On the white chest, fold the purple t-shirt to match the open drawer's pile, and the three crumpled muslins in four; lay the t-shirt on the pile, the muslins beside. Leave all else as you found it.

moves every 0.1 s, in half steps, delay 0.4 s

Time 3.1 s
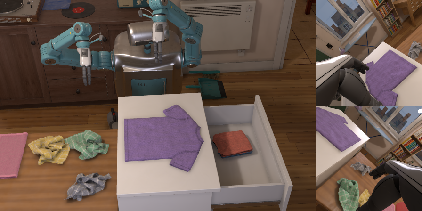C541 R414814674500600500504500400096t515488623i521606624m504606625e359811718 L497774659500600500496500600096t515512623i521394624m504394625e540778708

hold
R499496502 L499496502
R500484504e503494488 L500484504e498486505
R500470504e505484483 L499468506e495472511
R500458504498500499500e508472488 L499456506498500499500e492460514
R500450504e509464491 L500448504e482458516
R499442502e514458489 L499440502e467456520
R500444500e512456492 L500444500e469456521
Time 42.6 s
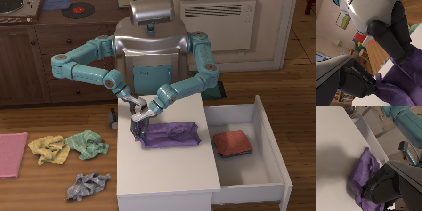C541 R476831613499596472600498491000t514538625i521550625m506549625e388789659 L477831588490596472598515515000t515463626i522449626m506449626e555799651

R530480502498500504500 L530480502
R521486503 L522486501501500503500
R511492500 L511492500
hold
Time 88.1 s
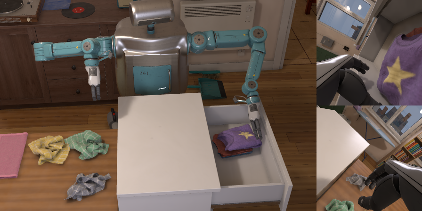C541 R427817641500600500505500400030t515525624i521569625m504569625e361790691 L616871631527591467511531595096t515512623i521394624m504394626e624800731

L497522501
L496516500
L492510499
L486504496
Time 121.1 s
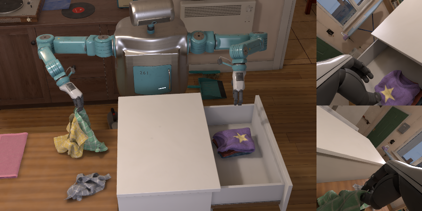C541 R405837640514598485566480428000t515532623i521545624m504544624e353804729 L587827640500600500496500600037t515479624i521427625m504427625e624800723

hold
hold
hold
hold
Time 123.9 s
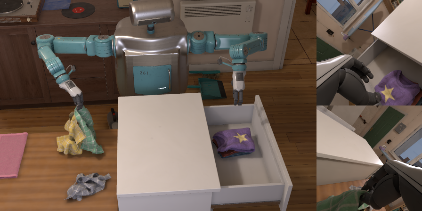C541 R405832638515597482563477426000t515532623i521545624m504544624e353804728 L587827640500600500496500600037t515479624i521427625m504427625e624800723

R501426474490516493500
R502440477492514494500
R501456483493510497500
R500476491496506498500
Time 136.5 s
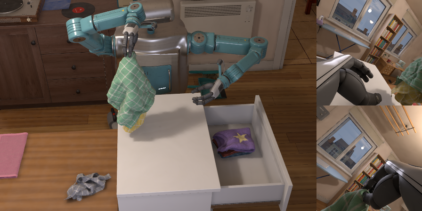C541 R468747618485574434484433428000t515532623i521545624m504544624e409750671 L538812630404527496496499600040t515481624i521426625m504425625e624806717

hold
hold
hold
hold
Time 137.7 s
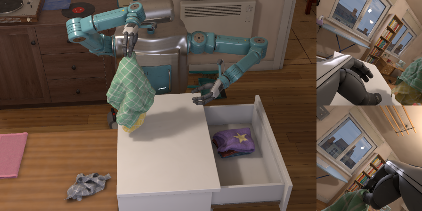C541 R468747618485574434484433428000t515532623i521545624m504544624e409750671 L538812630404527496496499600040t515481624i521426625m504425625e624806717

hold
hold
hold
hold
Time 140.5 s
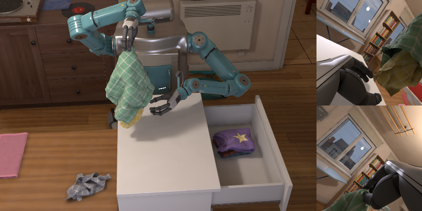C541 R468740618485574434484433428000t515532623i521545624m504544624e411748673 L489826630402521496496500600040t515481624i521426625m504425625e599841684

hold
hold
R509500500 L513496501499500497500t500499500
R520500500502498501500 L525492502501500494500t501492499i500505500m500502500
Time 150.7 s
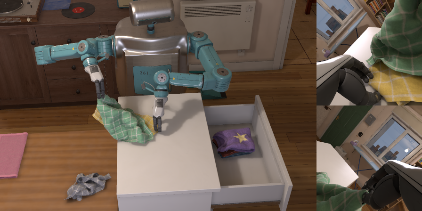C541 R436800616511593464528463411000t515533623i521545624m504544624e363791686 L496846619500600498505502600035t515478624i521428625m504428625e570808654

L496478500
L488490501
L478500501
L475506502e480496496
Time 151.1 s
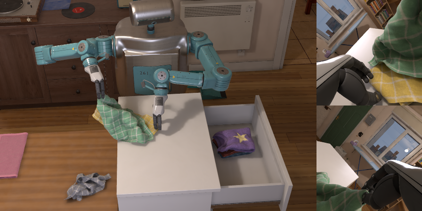C541 R436800616511593464528463411000t515533623i521545624m504544624e363791686 L496843619500600498505502600036t515479625i521428625m504428625e570806654

L484512502
L493518501
L497526501
L498526499
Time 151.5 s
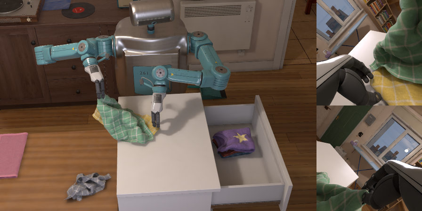C541 R436800616511593464528463411000t515533623i521545624m504544624e363791686 L494840619500600498505502600036t515479625i521428625m504428625e567805653

L498524499
L500516500
hold
hold
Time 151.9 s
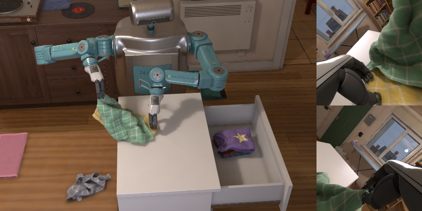C541 R436800616511593465528463411000t515533623i521545624m504544624e363791686 L491844619500600498505502600036t515479625i521428625m504428625e565806653

hold
Lt500496500i500503500m500503500
Lt500495500i500504500m500504500
Li500504500m500504500
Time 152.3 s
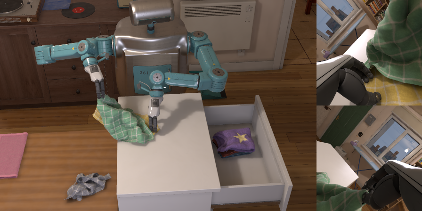C541 R436800616511593464528463411000t515533623i521545624m504544624e363791686 L491846619500600498505502600036t515479624i521428625m504428625e565807653

Lt500495500i500504500m500504500
Lt500495500i500504500m500504500
Lt500495500i500505500m500504500
Lt500494500i500505500m500504500
Lt500494500i500505500m500504500
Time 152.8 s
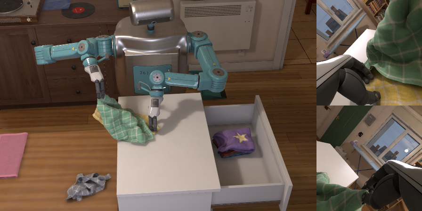C541 R436800616511593464528463411000t515533623i521545624m504544624e363791686 L491846619500600498505502600029t515476625i521431625m504432625e565807653

Lt500494499i500505500m500505500
Lt500494499i500505500m500505500
Lt500494500i500505500m500505500
Lt500496500i500505500m500505500
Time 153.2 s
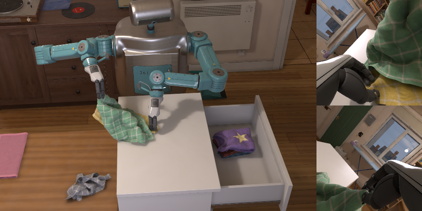C541 R436800616511593464528463411000t515533623i521545624m504544624e363791686 L491846619500600498505502600020t515471625i521436625m504437625e565807653

Lt500496500i500505500m500505500
Lt500495500i500506500m500505500
Lt500495500i500506500m500505500
Lt500494500i500506499m500505500
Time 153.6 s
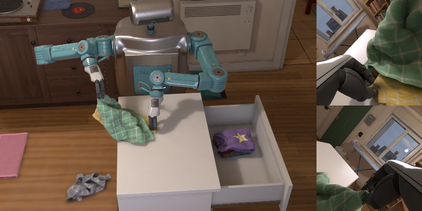C541 R436800616511593464528463411000t515533623i521545624m504544624e363791686 L491846619500600497505503600008t515465625i521442626m504442625e565807653

Lt500493499i500507498m500506499
Li500504499m500501499
Lt500491497i499506498m500502499
Lt501487496i498509497m500503499
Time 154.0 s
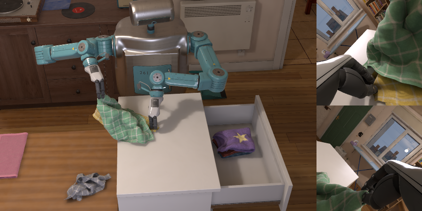C541 R436800616511593464528463411000t515533623i521545624m504544624e363791686 L491846619500600497505503600000t515462625i521447626m504448626e565807653

Lt501487495i499510496m500504498
hold
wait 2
L508504501501500503500i498509497
R500498500 L519500502502500505500
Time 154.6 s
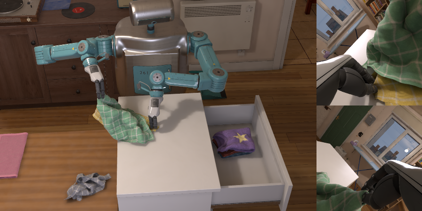C541 R436800616511593464528463411000t515533623i521545624m504544624e363791686 L491846619500600497505503600000t515461625i521448626m504450625e565807653

R498498499 L530494500500500509500
R498496499 L538488499501500512500
L539484500501500513500
R498496499 L539484500501500513500
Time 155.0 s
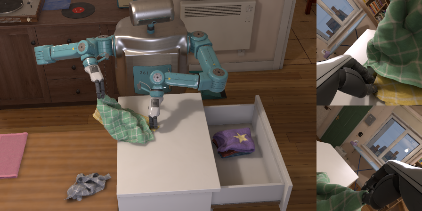C541 R436800616511593464528463411000t515533623i521545624m504544624e363791686 L491846619499600497505503600000t515461625i522449626m504451625e566808653

R496498500 L541486501501500513500e557500523
R496498500 L541488501502500514500
R497498501 L541488501502500514500
R498496499 L541490501501500512500
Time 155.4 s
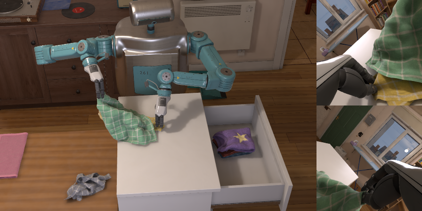C541 R435799616511593464528463411000t515533623i521545624m504544624e363791686 L497845619493600498504502600000t514461625i522449626m504451625e576809656

R496496500 L541492501501500512500
R494496499 L541490501501500513500
L541492501499500513500
R496496500 L543494502499500513500
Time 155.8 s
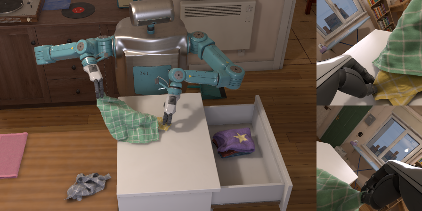C541 R435799616511593465528463411000t515533623i521545624m504544624e362791687 L506841619481598499504502600000t514461625i522449626m504451625e587810661

R494496499 L543494502499500513500
R494496499 L543494502501500513500
R496498500 L543492502501500513500
R494498499 L540496503499500513500
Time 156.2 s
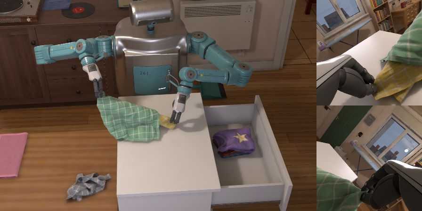C541 R434798616511593465528463411000t515532623i521545624m504544624e362791687 L515839620472596499504502600000t514461625i522449626m504451625e597811668

R494498499 L534496502500500511500e529494537
L526498501499500506500
hold
hold
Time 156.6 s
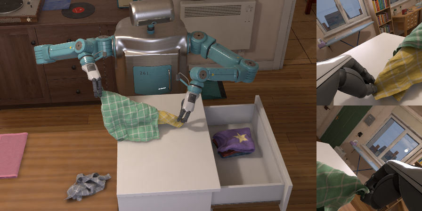C541 R433797616511593464528463411000t515533623i521546624m504544624e362791688 L522838620464593499504503600000t514461625i522449626m504451625e606813677

L503502499
hold
hold
hold
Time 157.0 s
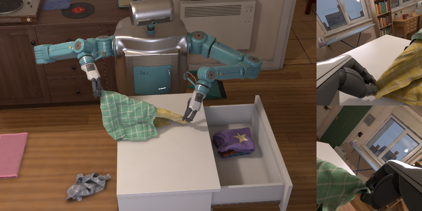C541 R432797616511593464528463411000t515533623i521546624m504544624e362792688 L528837620458591498504504600000t515461625i522449626m504451625e610812683

hold
hold
hold
hold
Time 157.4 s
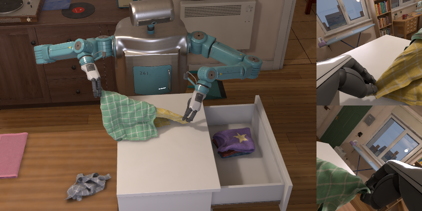C541 R432797616511593464528463411000t515533623i521546624m504544624e362792688 L528837620458591498504504600000t515461625i522449626m504451625e610812683

hold
hold
hold
hold
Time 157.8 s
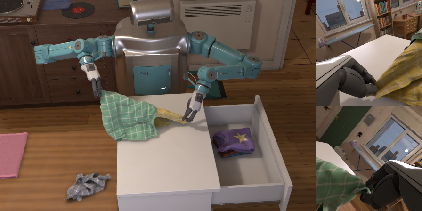C541 R432797616511593465528463411000t515533623i521546624m504544624e362792688 L528837620458591498504504600000t515461625i522449626m504451625e610812683

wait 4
R496498500 L506502501502500501500
L511504500
L513504499
R498498499 L512502499
L509502500
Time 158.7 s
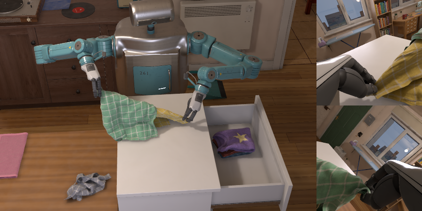C541 R432797616511593465528463411000t515533623i521546624m504544624e362792688 L528837620458591498504504600000t515461625i522449626m504451625e610812683

hold
hold
hold
R497498501 L507502499
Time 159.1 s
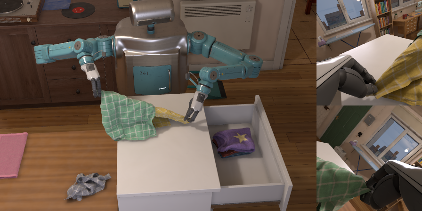C541 R432797616511593465528463411000t516533623i521546624m504544624e362792688 L530837620458591499504503600000t515461625i522449626m504451625e612812685

R497496501 L511502500
L513502499
R496498498 L511502500
Re499492506
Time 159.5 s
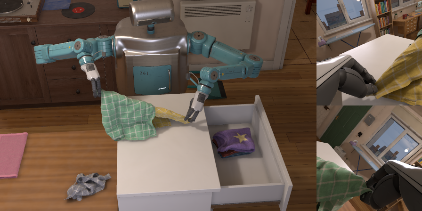C541 R432797616511593465528463411000t516533623i521547624m504544624e362792688 L531837620458591499504503600000t515461625i522449626m504451625e612812685

R500500500 L502500501
hold
Ri499500500m500504500
hold
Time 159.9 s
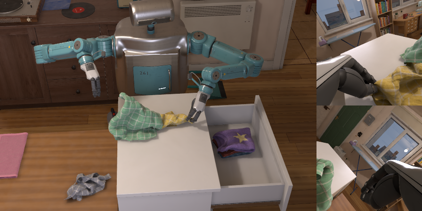C541 R432797616511593464528463411000t515534623i521545623m504544624e362791688 L533837620458591499504503600000t514461625i522449626m504451625e613812687

Rm500503500
Rt501500501i500501500m500502501
Rt500498501i501501500m500502501
R500502500t500498501i501514502m500513501 L500496500498500499500
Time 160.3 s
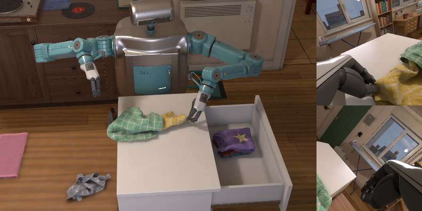C541 R432797616511593464528463411000t515534623i521545623m504544624e361790689 L533838620458591499504503600000t514461625i522449626m504451625e613812687

R499504502502500501500t500493501i500517502m500513500 L503486499496500498500
R496508505504500502500t500488501i500519501m500516500 L505470498494498495500
R495510506504500502500t500487501i500517500m500517501 L505458498492498492500
R494514508505500502500t500491500 L505450498491500491500
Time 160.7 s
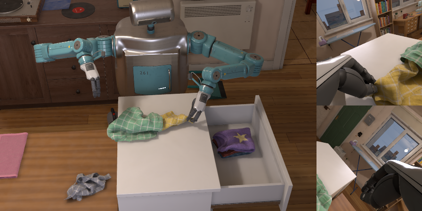C541 R432797616511593465528463411000t515534624i521547624m504549625e361790689 L533837620458591499504503600000t514461625i522449626m504451625e613812687

R494514508506500501500 L506446496490500493500
R495514506506500501500 L506446496490498493500
R495514506505500502500i500501500 L503446497491498491500
R494514508505500502500 L501446498489500491500
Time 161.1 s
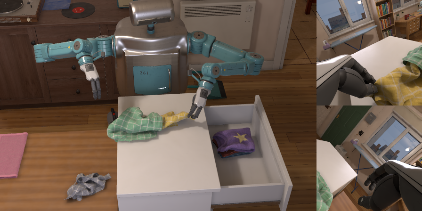C541 R431798617510594467528465411032t515522625i521570626m504569625e361791689 L534831620462592494503508600000t514461625i522449626m504451625e613810687

R494514508505500502500 L502446496488500492500
R494514508506500501500 L501448498490500493500
R493512506506500501500 L501448498491498491500
R493512506505498502500 L499448497489498491500e491468490
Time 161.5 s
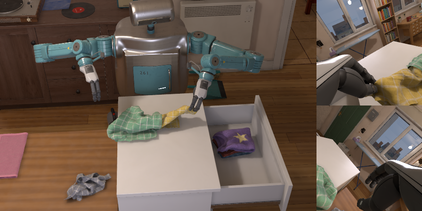C541 R430801619509595471528469409039t515520624i521574626m504574626e361791690 L535819619467593487503515599000t514461625i522449626m504451625e612805685

R492512508504498502500 L499446497488500492500e492470492
R494512508504498502500 L498446499487500494500
R494512508504498502500 L496448498487500494500
R495512506504496502500 L496448498488498492500
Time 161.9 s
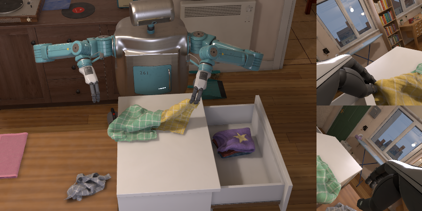C541 R428804621508596475529473408039t515520624i521574626m504574626e360792691 L536808618473594479504523597000t514461625i522449626m504451625e610801682

R495512506 L495448498488500492500
R494512508502498501500 L494448499487500494500
R494512508502498501500 L492448499487500494500
R494510508504496502500 L492448499488498492500
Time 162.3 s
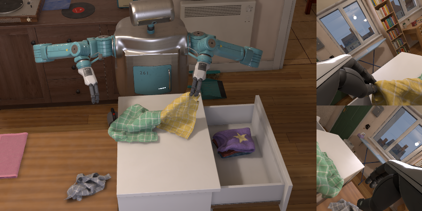C541 R427807622507597477530476408039t515520624i521574626m504574626e359793693 L536798618476593472505530595000t514461625i522449626m504451625e608795680

R494510508 L490448498488498492500
R494510508503498499500 L490448498485500493500
R494512508503498499500 L489448500485500493500
R495510506504496502500 L487448499488500492500e481466494
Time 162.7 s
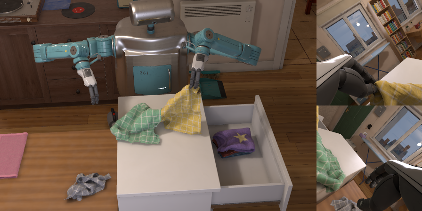C541 R426809624507597479533478408039t515520624i521574626m504574626e358794695 L534786617482591462506539592000t514461625i522449626m504451625e605790678

R495510506 L486448498488500492500
R492510508502498501500 L486448498487500494500
R494510508502498501500 L485448500487498494500
R495510506504496502500 L487454501487498494500
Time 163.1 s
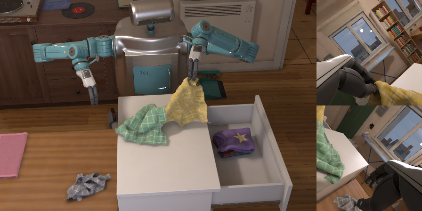C541 R425812626507598481535480408039t515520624i521574626m504574626e357795697 L532775616487588454508547588000t514461625i522449626m504451625e602785675

R496508505 L489464500491500496500
R497504503 L492476499495500498500
hold
hold
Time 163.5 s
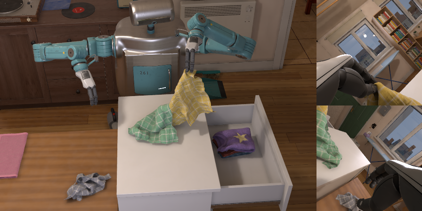C541 R423814627507598483537482409039t515520624i521574626m504574626e357796699 L529764616491584446510555583000t514461625i522449626m504451625e597778674

hold
hold
hold
hold
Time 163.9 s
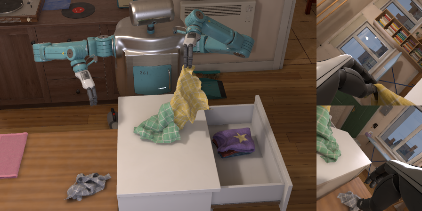C541 R423815628507598484538483409039t515520624i521574626m504574626e356796700 L528760615493582443511557581000t514461625i522449626m504451625e595775673

hold
hold
hold
hold
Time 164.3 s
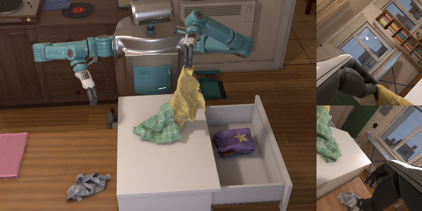C541 R423815628507598484538483409039t515520624i521574626m504574626e356796700 L528760615493582443511557581000t514461625i522449626m504451625e595775673

L500498500
hold
hold
hold
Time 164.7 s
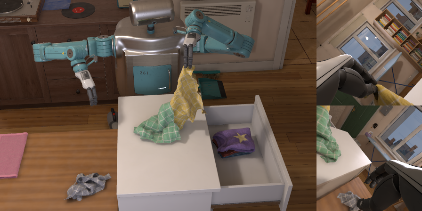C541 R423815628507598484538483409039t515520624i521574626m504574626e356796700 L528760615493582443511557581000t514461625i522449626m504451625e595775673

hold
hold
hold
hold
